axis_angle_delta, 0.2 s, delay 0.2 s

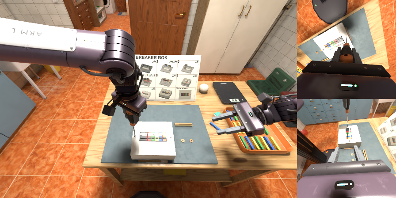R 381 -263 232, 1 86 -51, 100 -1 1, 46. L 403 66 247, -1 0 -100, 53 85 0, 33. Base. Camera 134 -1 650, 67 1 -74, 1 -100 0

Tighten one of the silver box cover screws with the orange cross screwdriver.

right position: 0.0 0.0 0.0; rotation: -0.51 0.30 0.81 0.1
left position: -0.1 0.0 -0.9; rotation: 0.00 0.01 -1.00 15.1; gripper: 0.0
